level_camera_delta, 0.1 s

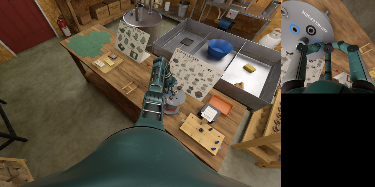R 171 697 469, 0 100 0, -85 0 53, 25, tips 0 -21 152, 19 11 152, -18 10 152. Base. Head 1 57. Camera 900, 0 84 54, 100 0 0

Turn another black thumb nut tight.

R500499501499492501503t500498500i500501500m498501500 B500500500
